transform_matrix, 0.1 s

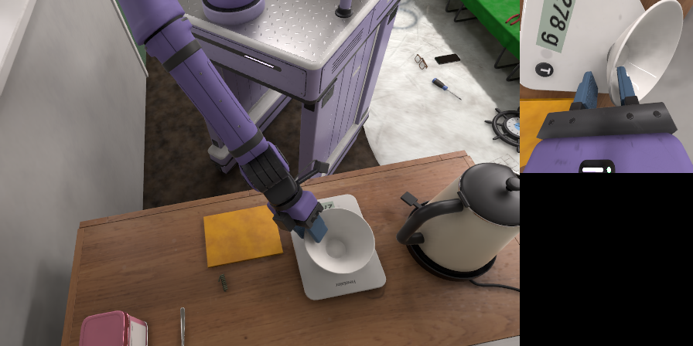R 703 485 59, 0 60 -80, 0 80 60, 34. Camera 963 589 713, -41 -36 -84, -57 82 -7
matrix: -1.000 0.003 0.003 0.703 0.004 0.803 0.596 0.485 -0.001 0.596 -0.803 0.059; gripper: 0.034

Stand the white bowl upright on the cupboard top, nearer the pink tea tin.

matrix: -1.000 0.003 0.004 0.702 0.005 0.803 0.596 0.485 -0.001 0.596 -0.803 0.059; gripper: 0.000
